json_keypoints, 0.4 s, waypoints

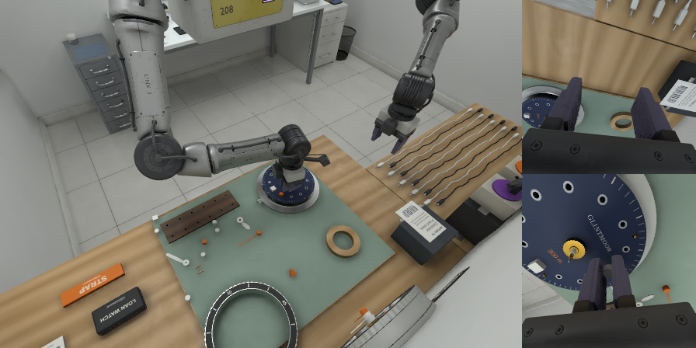R 355 -39 84, 1 0 -100, 96 -27 1, 11. L 450 248 191, 0 0 -100, 100 9 0, 60. Base. Camera 736 -409 756, -52 37 -77, 56 83 2
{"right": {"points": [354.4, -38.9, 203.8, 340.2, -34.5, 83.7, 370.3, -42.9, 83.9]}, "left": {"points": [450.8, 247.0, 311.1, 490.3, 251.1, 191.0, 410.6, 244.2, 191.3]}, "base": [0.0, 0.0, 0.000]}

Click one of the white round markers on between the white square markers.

{"right": {"points": [295.6, -60.4, 189.1, 286.5, -57.9, 69.1, 305.8, -63.0, 69.1]}, "left": {"points": [450.5, 247.1, 311.0, 490.0, 251.2, 190.9, 410.3, 244.3, 191.1]}, "base": [0.0, 0.3, 0.000]}
